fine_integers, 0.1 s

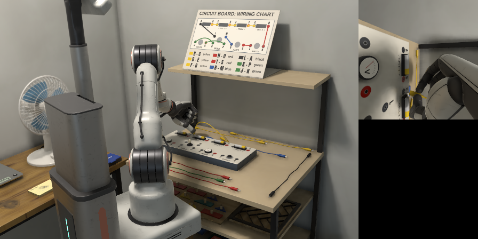R 591 404 821, 53 -46 -71, 66 76 0, 0, tips 25 52 155, 26 78 157, 10 64 90, -14 61 81, -31 59 73. Camera -537 -967 1519, 56 75 -34, 79 -61 -5
59143,40446,82073,8347,22410,-3481,0,2479,5248,15451,2631,7805,15682,960,6351,8962,-1436,6051,8071,-3137,5907,7309

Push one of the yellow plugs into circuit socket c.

59540,40164,81469,8347,22408,-3472,0,2550,5669,15244,2703,7402,15476,955,6406,8909,-1449,6047,8070,-3060,5907,7297
